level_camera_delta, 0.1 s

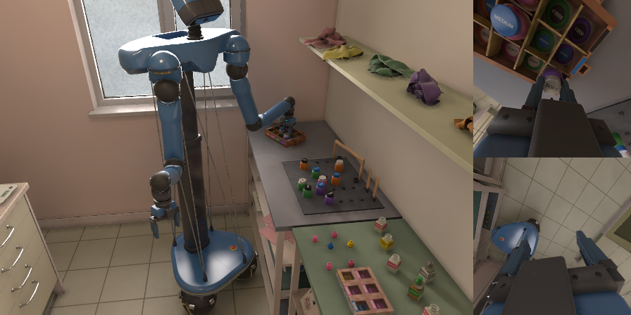R -306 955 1078, 0 100 -7, -70 -5 -71, 94. L 313 1008 2045, 0 100 0, 80 0 -59, 35. Base. Camera 1947, -1 50 87, 100 2 0

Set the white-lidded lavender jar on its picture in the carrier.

R500500500 L500507500500500500465 B500500500
